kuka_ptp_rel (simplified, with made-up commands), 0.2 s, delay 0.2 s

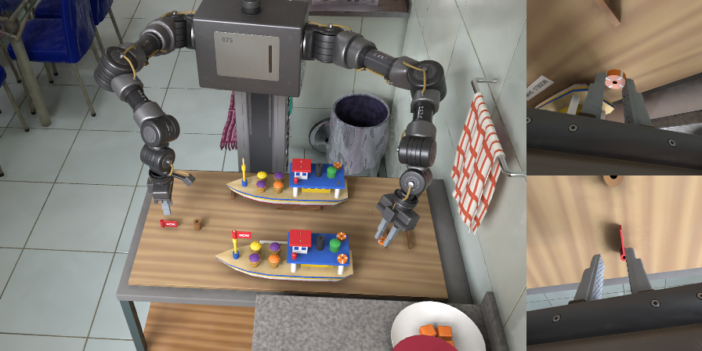R joints 104 12 -122 78 -64 20 55, 603 -155 89, 0 0 -100, 98 20 0, 28. L joints 104 55 -123 72 -50 24 69, 617 490 96, 27 -28 -92, 70 71 -1, 23. Torso joints 692. Base. Camera 1662 355 1328, -70 -14 -70, -19 98 -1

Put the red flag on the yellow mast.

R: PTP_REL {A1 -0.76, A2 0.07, A3 -0.25, A4 -0.99, A5 0.38, A6 -0.30, A7 -0.25}
L: PTP_REL {A1 1.50, A2 -0.43, A3 -0.82, A4 1.53, A5 -2.41, A6 2.43, A7 -6.82}
L: GRIP(1.4)
